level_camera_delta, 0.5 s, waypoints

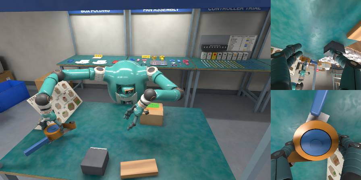R -548 664 709, 0 100 1, -99 0 15, 99, tips 0 -58 146, 12 58 147, -12 58 147. L -55 595 696, -58 82 -5, 21 9 -97, 77, tips 0 48 146, 12 -47 147, -12 -46 147. Base. Camera 765, -1 46 89, 100 1 0

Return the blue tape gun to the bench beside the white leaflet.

R485500460499429500485t500526500i500478501m500478501 L500500500500500500499t500500500m500500500
